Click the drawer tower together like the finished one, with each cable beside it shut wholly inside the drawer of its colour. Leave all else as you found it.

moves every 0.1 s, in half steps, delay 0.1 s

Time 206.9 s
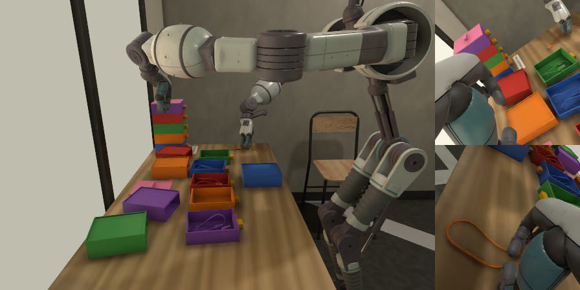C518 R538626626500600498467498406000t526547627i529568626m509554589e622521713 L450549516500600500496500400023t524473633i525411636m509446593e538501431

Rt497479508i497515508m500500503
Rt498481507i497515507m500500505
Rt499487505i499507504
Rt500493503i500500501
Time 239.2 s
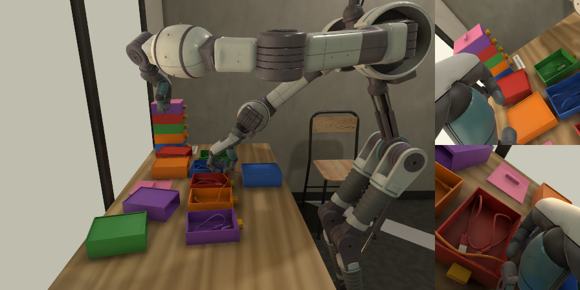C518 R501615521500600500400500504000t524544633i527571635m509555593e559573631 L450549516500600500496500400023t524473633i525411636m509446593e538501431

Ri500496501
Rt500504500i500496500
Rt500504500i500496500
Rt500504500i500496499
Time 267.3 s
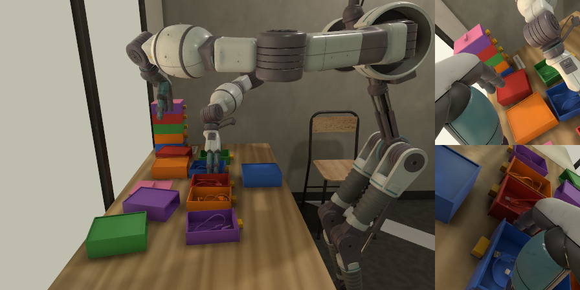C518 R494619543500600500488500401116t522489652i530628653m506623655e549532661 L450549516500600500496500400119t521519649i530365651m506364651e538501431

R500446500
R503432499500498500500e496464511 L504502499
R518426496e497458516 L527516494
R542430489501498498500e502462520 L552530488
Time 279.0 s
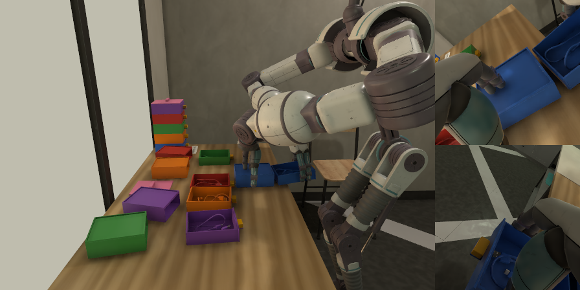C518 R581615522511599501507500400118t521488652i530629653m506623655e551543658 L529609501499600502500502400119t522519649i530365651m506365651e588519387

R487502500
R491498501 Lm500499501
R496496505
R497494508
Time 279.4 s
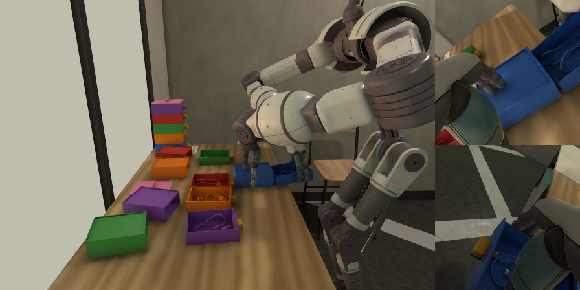C518 R579615522511599501507500400118t522488652i530629653m506623655e551542658 L529608501499600501500501400119t522519649i530365651m506364651e588519387

R498494506
R498494506497500501500
R495496503499500502500 L500504500
R491502501501502504500 Lm499500501
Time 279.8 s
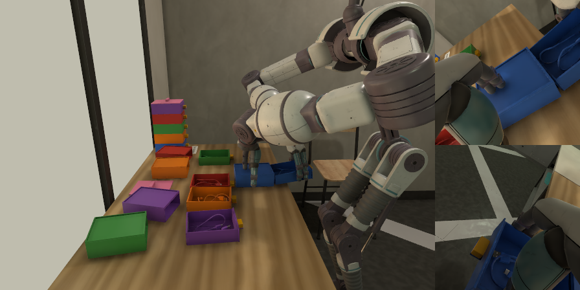C518 R578614523511599500508499400118t521488652i530629653m506623655e551541659 L529608501499600502500502400119t522519649i530365651m506364652e588519387

R488506498501504504500 Lm499501501
R489506496498504506500
R487506496500504506500
R485508493499504508500 Lm500502501
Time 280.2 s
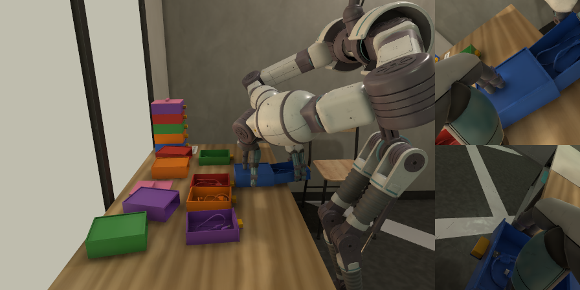C518 R576615523508600500506499400118t521488652i530629653m506623655e552542660 L529608501499600501500501400119t522519649i530365651m506363652e588519387

R484510492499504510500
R482512492501506511500
R484512492501506509500 Lm500502500
R491508495500504506500
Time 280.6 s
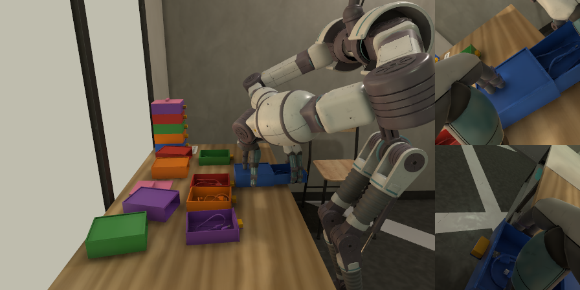C518 R572617521501600499502499400118t522488652i530629653m506623655e553545659 L529608501499600501500501400119t522519649i530365651m506364652e588519387

R496502499 Lm500502500
hold
R500500500500498500500 Lm500503501
hold
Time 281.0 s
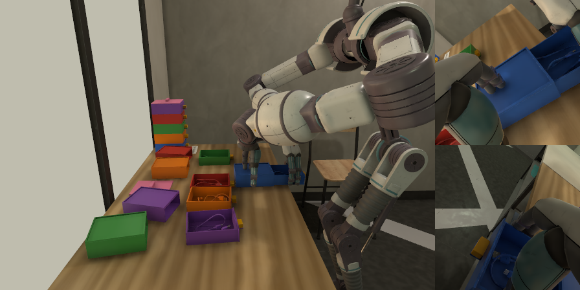C518 R571618521499600499500499400118t522488652i530629653m506622655e554547658 L529608501500600501500501400119t522519649i530365651m506364651e588519388

hold
R475500500
R449500500t499509503i499495502m501495501e482470498
R439500499t500503501i500498501m500498501e480464498
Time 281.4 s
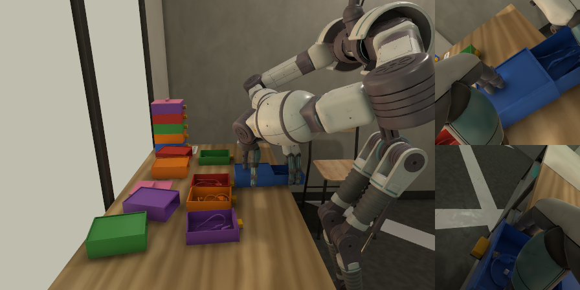C518 R570618521498600499501499400118t522488652i530629653m505622655e553546658 L529608501500600501500501400119t522519649i530365651m506364651e588519388

R448502499t500501500i500499500m499500500e484472497
R466502499t500503501i500498500m500500499 Lm500503501
Ri500499500m500501499
Rt501502501i500501500m500501500
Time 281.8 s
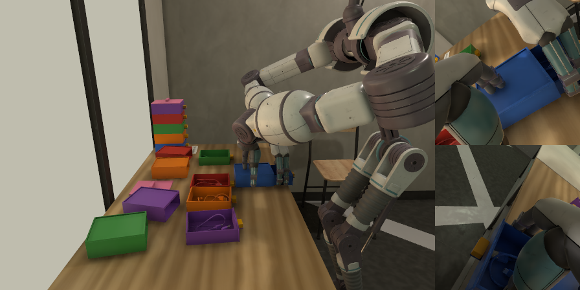C518 R559618521499600499501499400119t523483650i530630653m505624655e550540658 L529608501500600501500501400119t522519649i530365651m506364651e588519388

R500498500t501500501i500503500m500503501
R500478500t500497499i500504499m500508500
R502458501t498494496i500506497m501510497
R509446505t498496497i500503498
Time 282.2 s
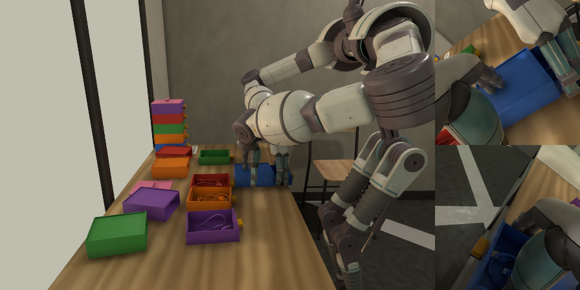C518 R559616521499600499501499400119t523482650i530634652m505628655e550539658 L529608501500600501500501400119t522519649i530365651m506364652e588519388

R522448511t499499499i500500499
R541466522501502498500m500501499
R563488533e523506531
R572502537t500501500e531514533
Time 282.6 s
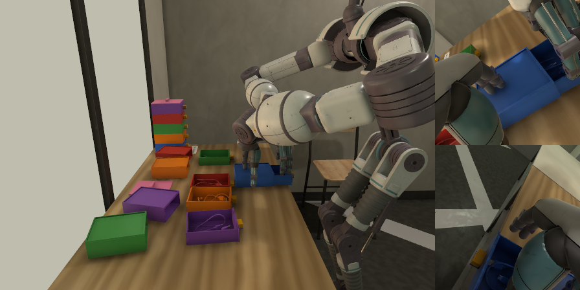C518 R564606523499600499500499400119t521480649i530636650m506636652e550536661 L529608501500600501500501400119t522519649i530365651m506364652e588519388

R568508535501500498500t500501500e534518532
R549526525 Lm501503501
R525544515
R492542506 Lm501503501
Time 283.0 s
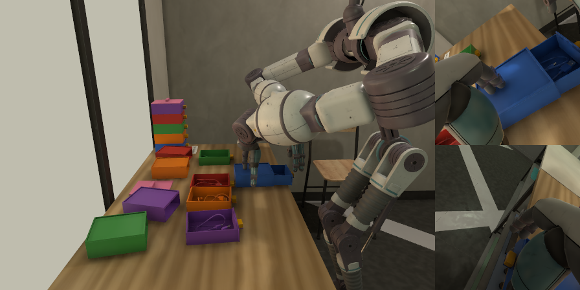C518 R577608530500600499500499400119t521481649i530635650m506635652e557540668 L529608501499600501500501400119t522519649i530365651m505365652e588519388

R466530501
R448516499
R441506499
R439500501e478466495
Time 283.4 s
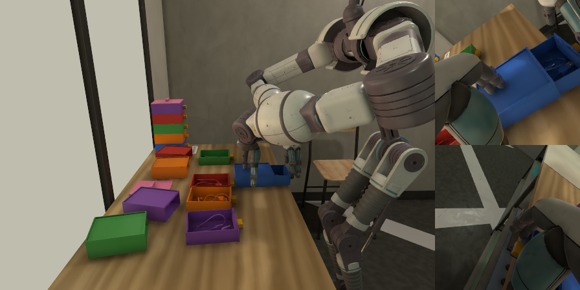C518 R572615531500600500500500400119t521481649i530635650m506636652e558541668 L529608501499600501500501400119t522519649i530365651m506364652e588519388

R443500500
R454500499
R468500500
R477500501
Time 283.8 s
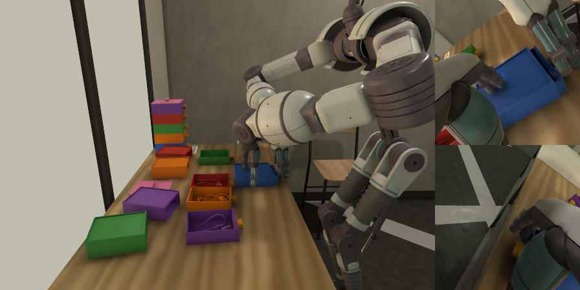C518 R561615531500600500500500400119t521481649i530635650m506636652e554535667 L529608501499600501500501400119t522519649i530365651m506364652e588519388

R481500500
hold
R494500500
Rm498499500
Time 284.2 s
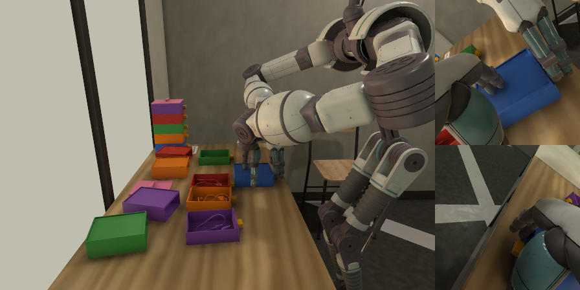C518 R557615531500600500501500400119t521481649i530635650m507636651e553533667 L529608501499600501500501400119t522519649i530365651m506365652e588519387

hold
R500498500m497499500 L503500499
R515486501 L501482498e496486499
R534470501 L495462496t500500499i500499499m500502500e497478497
R544452500500500500500m500500501 L475454485t500501499m500498499
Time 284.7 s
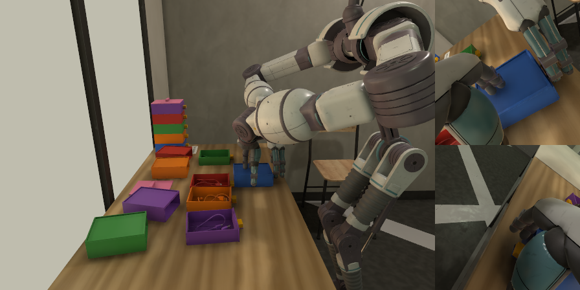C518 R559613531500600500500500400119t521481649i530635650m505635651e553533667 L529606501500600501500501400119t522519649i530365651m506367652e588518387

R537444502t500498499i500502499m501503499 L456462468m500497499
R496444507t500495497i500505497m501505497 L432476450m500497499
R450452511e489442513 L419486439
R415468516e487436513 L415492438
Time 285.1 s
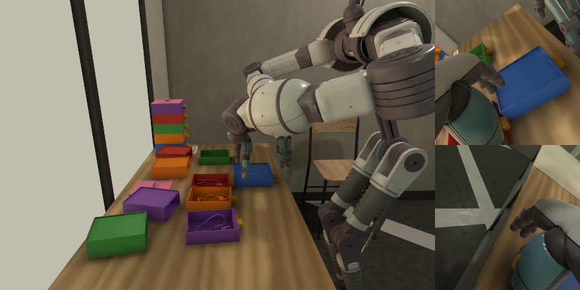C518 R562602532499600500501500400119t522478647i530638649m505639650e553530669 L519599493500600500500500400119t522520648i530364650m506364651e588515387

R398484521e491446510 L418492441
R393496524e494460506 L434496451
R391492523e493466502 L449492464
R392492521e492474497 L473494480
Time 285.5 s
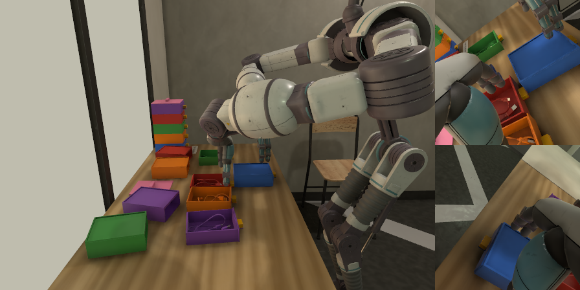C518 R541598536500600500501500400119t522476646i530640647m505640649e551518671 L503597482500600500500500400119t522520648i530364650m506364651e585515388

R392494521e491482495 L492500493
R392492521e490488492
R394494522500500500500e489494488
R394494522e488500485
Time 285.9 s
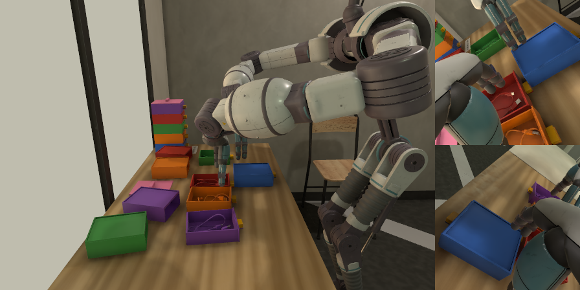C518 R519597540500600500501500400119t522476646i530640647m505640649e550514670 L501597480500600500500500400119t522520648i530364650m506364651e584515389

R392492521e487502481
R394496522e485506476
R391492519e482506473
R393494519e479508468
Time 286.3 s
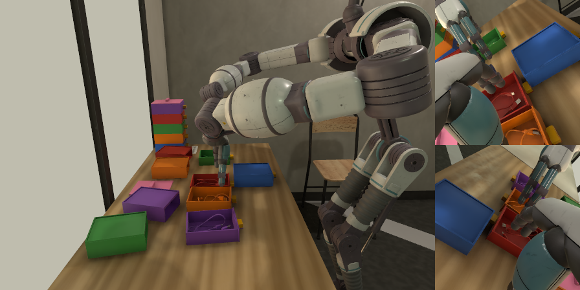C518 R496595545500600499501499400119t522476646i530640647m505640649e547515666 L501597480500600500500500400119t522520648i530364650m506364651e584515389

R394494522e478508465
R392490521e477504461
R394494522e475508454
R393494519e473506447
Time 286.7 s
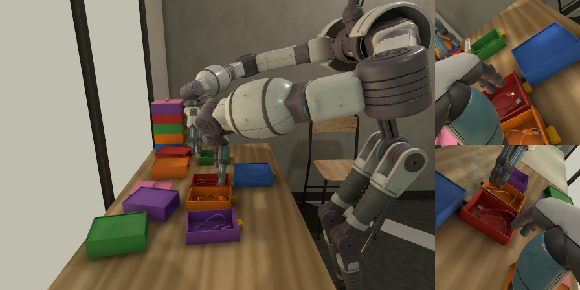C518 R473593549501600499501499400119t522476646i530640647m505640649e542517659 L501597480500600500500500400119t522520648i530364650m506364651e584515389

R393494519e471504440
R393494519501502503500e470504433
R396494520e468502426
R405492519e468500424
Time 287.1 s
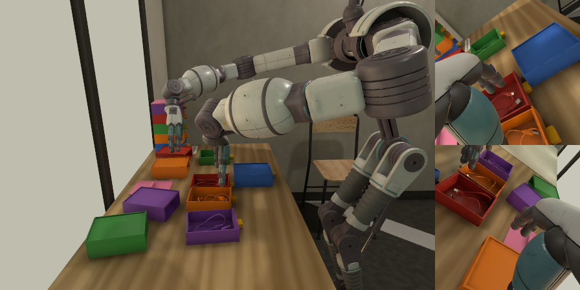C518 R451592553501600499500499400119t522476646i530640647m505640649e536518646 L501597480500600500500500400119t522520648i530364650m506364651e584515389

R419494515e472500425
R451496509e482498452
hold
hold
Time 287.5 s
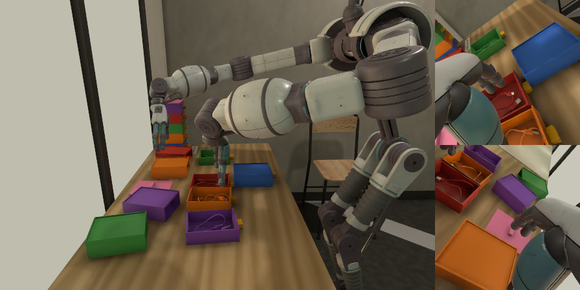C518 R437591556500600499500499400119t522476646i530640647m505640649e531519631 L501597480500600500500500400119t522520648i530364650m506364651e584515389

hold
hold
R509518484
R521536469
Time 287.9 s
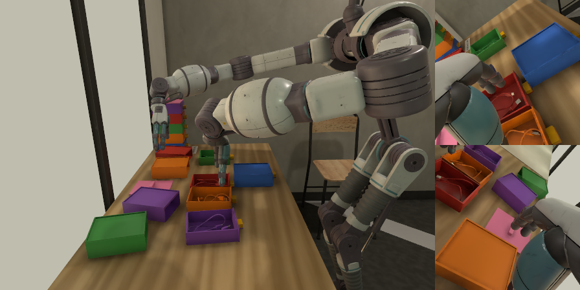C518 R437591556500600500500500400119t522476646i530640647m505640649e531518632 L501597480500600500500500400119t522520648i530364650m506364651e584515389

R531552458
R531552458500498500500
R525556468e502526488
R515556482e503524486
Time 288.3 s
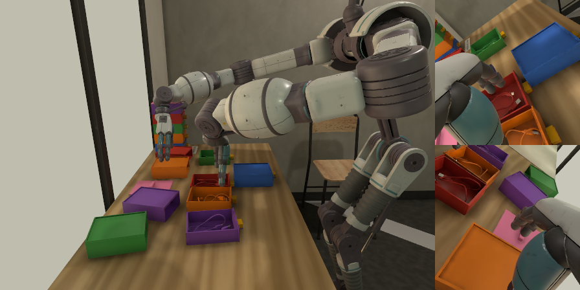C518 R443601548500600500501500400119t522476646i530640647m505640649e532523631 L501597480500600500500500400119t522520648i530364650m506364651e584515389

R505554491e503526484
R501552496t500502501i500498501m500498501 L500500500
R500542500t500505503i500495503m500495503
R499532502i500495503
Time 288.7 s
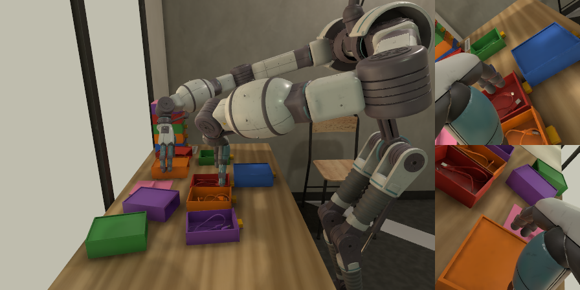C518 R444612546500600500501500400119t522477647i530639648m505639649e532529627 L501597480500600500500500400119t522520648i530364650m506364651e584515389

R500516500t500504502i500495503m500495503
Rt500504502i500495503m500495503
Ri500495503m500495503
Rt500501501i500499501m500495502
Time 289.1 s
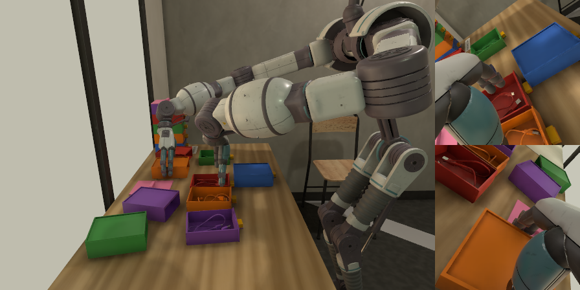C518 R444615546500600500501500400119t521482649i530634652m505633653e533531626 L501597480500600500500500400119t522520648i530364650m506364651e584515389

Rt500498499i500499500m500495501
Rm500495500
Rm500496500
R499500502m500495500
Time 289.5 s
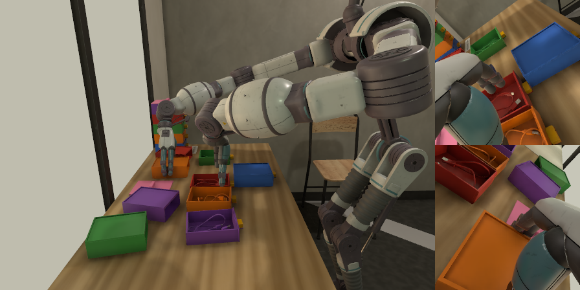C518 R444615546500600499501499400119t521478648i530633652m506626655e533531626 L501597480500600500500500400119t522520648i530364650m506364651e584515389

Rm500495500
Rm500495500
R500502500m500495500
Rm500495500
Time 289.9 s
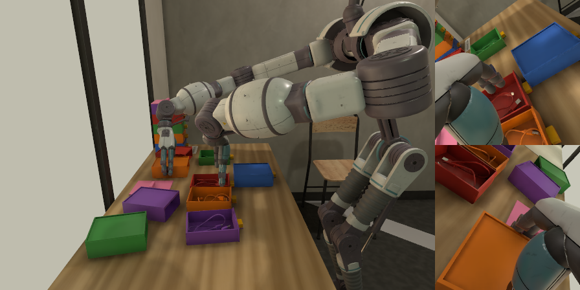C518 R444615546500600500501500400119t521478648i530632653m506620655e533531626 L501597480500600500500500400119t522520648i530364650m506364651e584515389

Rt500505502i500496502m500499500
R500500500t500510503i500493502m500499500
R500498500t500515504i500491503m500497500
Rm500494500
Ri499491503m500492500
Rt499508502
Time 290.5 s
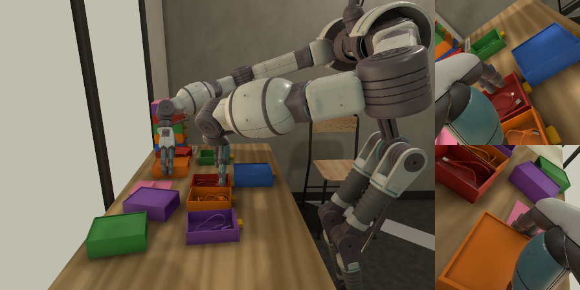C518 R444615546500600500501500400119t522485650i530632653m506622654e533531626 L501597480500600500500500400119t522520648i530364650m506364651e584515389

hold
hold
R500484500
R500468500
R497444501e494466519
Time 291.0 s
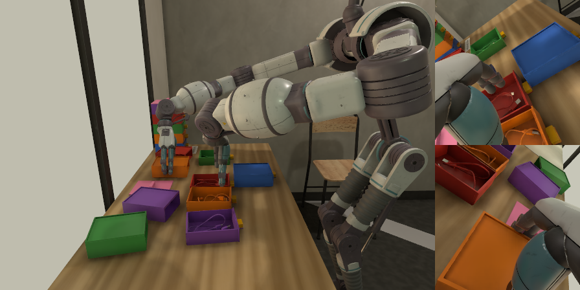C518 R444613546500600500501500400119t522484650i530631653m505621654e533531627 L501597480500600500500500400119t522520648i530364650m506364651e584515389

R504430501e496458526
R522426503e503456547
R548436508
R577460515
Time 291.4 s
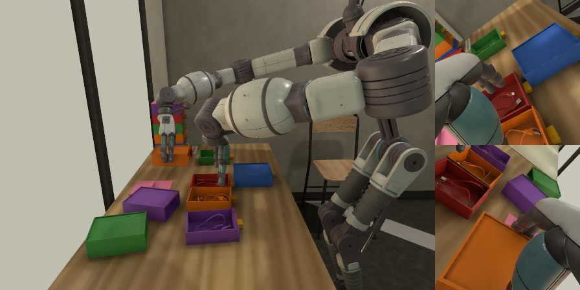C518 R447599546499600500501500400119t522484650i530631653m505621654e532523633 L501597480500600500500500400119t522520648i530364650m506364651e584514389

R596478517501502498500e534480594
R606492516e537482590
R609492515t498508501i500489503e539482585
R609492515e542484577
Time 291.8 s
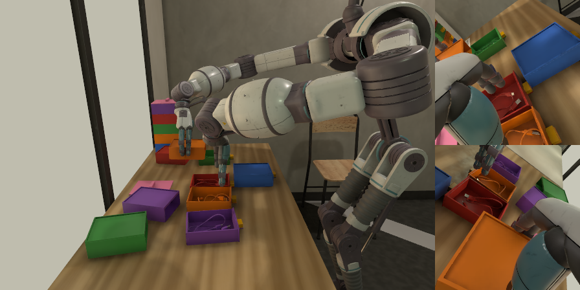C518 R467594550499600501500501400119t522484650i530631653m505621654e539518652 L501597480500600500500500400119t522520648i530364650m506364651e584515389

R609492515499500497500e544484571
R608492517e543484567
R610494518e542486563
R608492517499502497500e542486558
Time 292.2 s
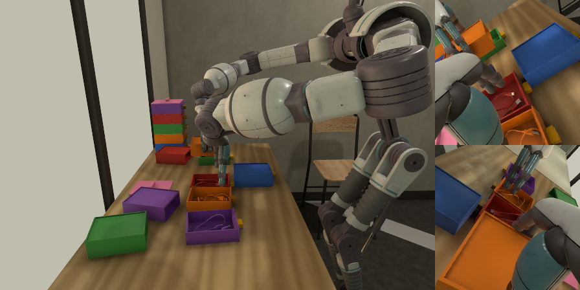C518 R490593553499600500499500400119t521486650i530628654m505622654e547514667 L501597480500600500500500400119t522520648i530364650m506364651e584515389

R606490516e543484554
R606494516t498506502m501491501e542488550
R602494515e540488545
R589494513501500498500
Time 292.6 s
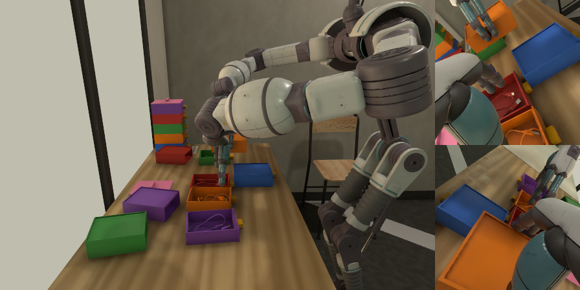C518 R512591556499600500498500400119t521484650i530628654m506621655e556510679 L501597480500600500500500400119t522520648i530364650m506364651e584515389

R568492510
R540496505
hold
hold
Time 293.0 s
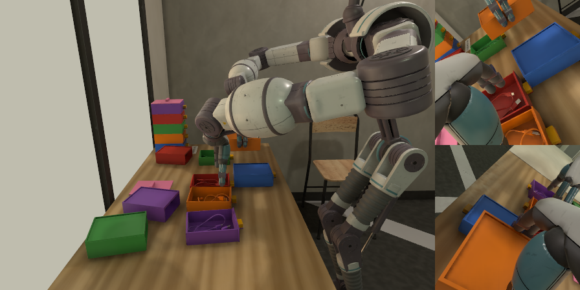C518 R525590558499600500498500400119t521483650i530628654m506622655e563509686 L501597480500600500500500400119t522520648i530364650m506364651e584515389

hold
hold
hold
R503502478t500507501
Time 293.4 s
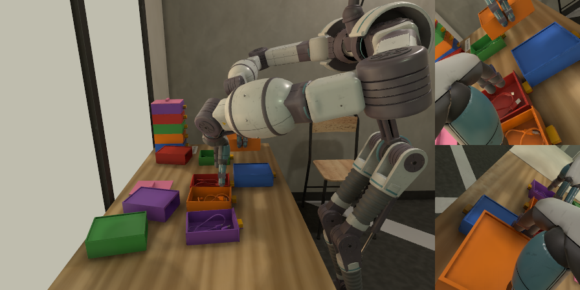C518 R524590558500600500498500400119t521484650i530629654m506622655e562509685 L501597480500600500500500400119t522520648i530364650m506364651e584515389

R508504452502500501500
R511506428505500504500e448500447
R513504418505500504500e443498437
R512504413505500504500e441502430
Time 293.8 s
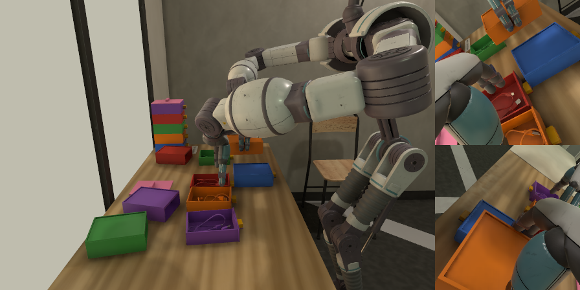C518 R526591547499600502498502400119t522485650i530629654m506622655e556510679 L501597480500600500500500400119t522520648i530364650m506364651e584515389

R513506416505500504500e446508429
R515506416504500506500e449512426
R514504418503500505500e452510427
R513510430503500503500
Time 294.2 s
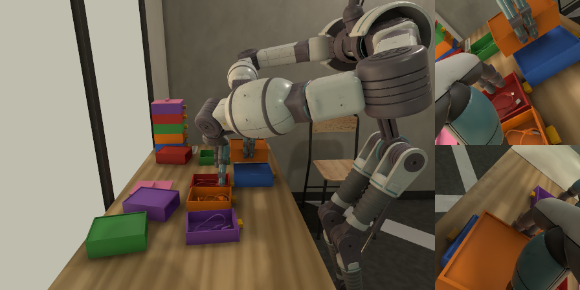C518 R529592530496600506498506400119t522485650i530629654m506622655e545511664 L501597480500600500500500400119t522520648i530364650m506364651e584515389

R509514446t497505501
R506520468
R502528488499500502500
R500524500
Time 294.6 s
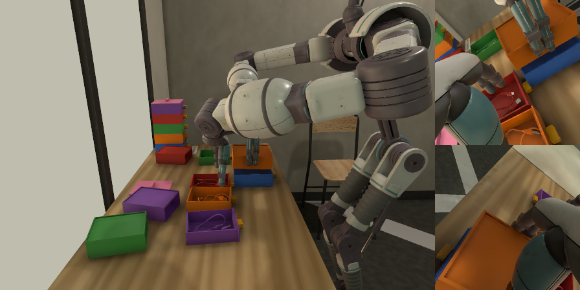C518 R531596520496600507498507400119t521485650i530628654m506622655e538514652 L501597480500600500500500400119t522520648i530364650m506364651e584515389

R499516502
R500510500
R501510498
R504506495
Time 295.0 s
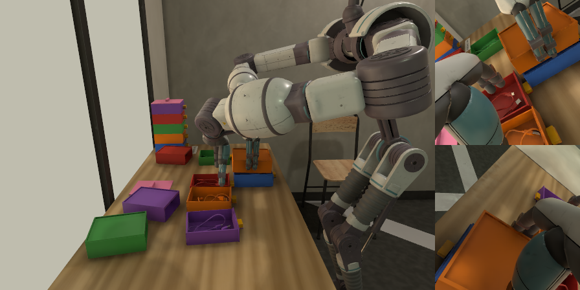C518 R530599520495600507498507400119t521484650i530628654m506622655e538517652 L501597480500600500500500400119t522520648i530364650m506364651e584515389

R509502492
R509502490498500499500
R509502490
R506504496497500497500
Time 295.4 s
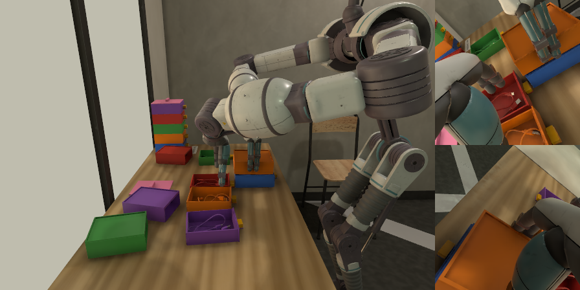C518 R532600518495600507498506400119t521484650i530628654m506622655e538518651 L501597480500600500500500400119t522520648i530364650m506364651e584515389

R502506501495500496500
R497506503495500496500
R497508503496500494500
R497508503e503498505
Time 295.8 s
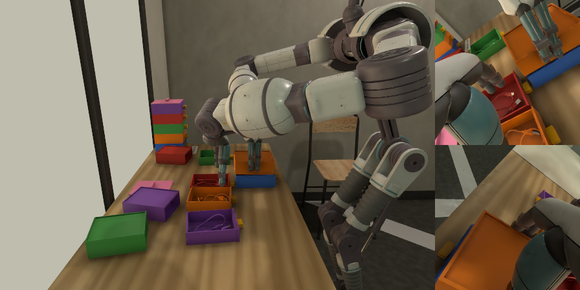C518 R532600518498600503498503400119t521484650i530628654m506622655e539520652 L501597480500600500500500400119t522520648i530364650m506364651e584515389

R494508504499500497500t500506501m499491500
R494510504
R494510506499502497500
hold
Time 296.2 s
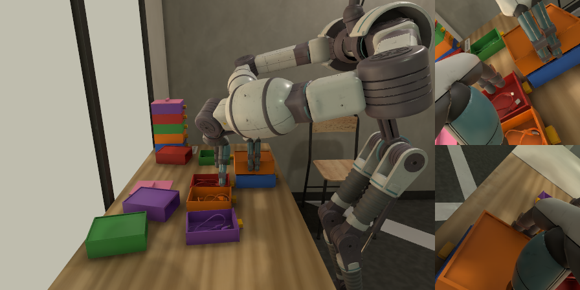C518 R532601518499600502498502400119t522485650i530628654m506622655e540519653 L501597480500600500500500400119t522520648i530364650m506364651e584515389

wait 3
R497512503
R497518503
R497522503t497506501i500491503m500491501
R497528503t499510502i499492502m500494500
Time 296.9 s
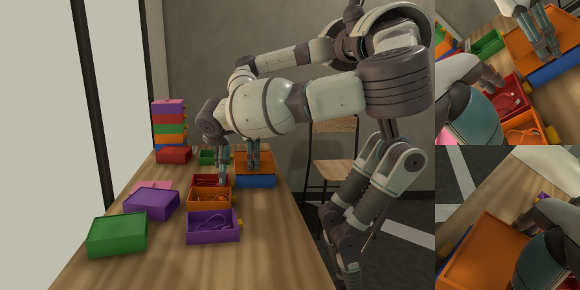C518 R532601518500600501498501400119t522485650i530629654m506621655e540520654 L501597480500600500500500400119t522520648i530364650m506364651e584515389

R497532503
R496536505
hold
hold
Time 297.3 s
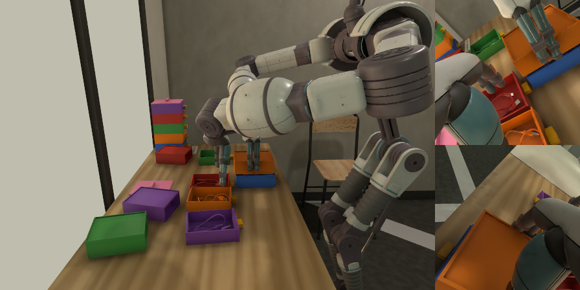C518 R532601518500600501498501400119t522484650i530633652m506621654e540520653 L502597480500600500500500400119t522520648i530364650m506364651e584515389

R496536505
R498540506
R498542506
R497542508
R497544508
hold
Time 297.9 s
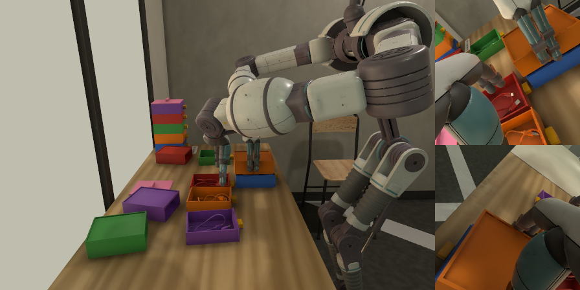C518 R532601518500600501497501400119t522483649i530633652m506621654e540520653 L502597480500600500500500400119t522520648i530364650m506364651e584515389

R497544508
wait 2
R497512503
R497516508
R496512507
